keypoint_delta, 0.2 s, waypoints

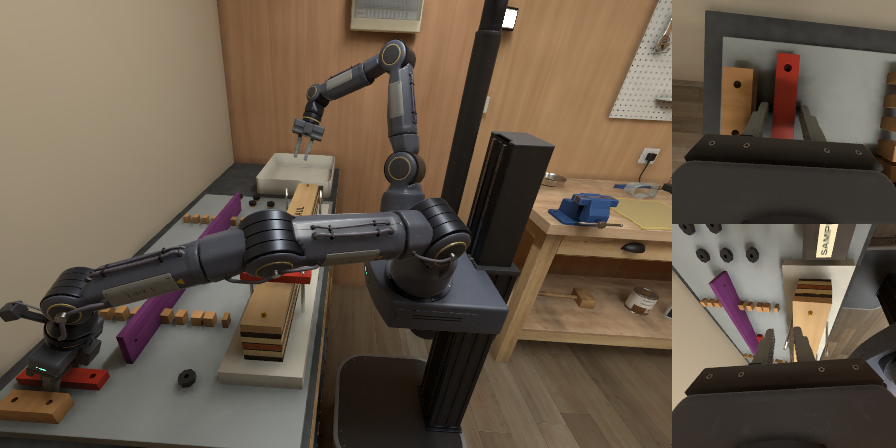R -115 339 1161, -26 89 -38, 96 26 -4, 27. L -486 555 395, -42 91 2, 5 0 100, 45. Base. Camera 590, 2 47 88, 100 -4 0

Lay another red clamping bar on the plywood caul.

R500500500500500500500500500 L499500501499500459503500539
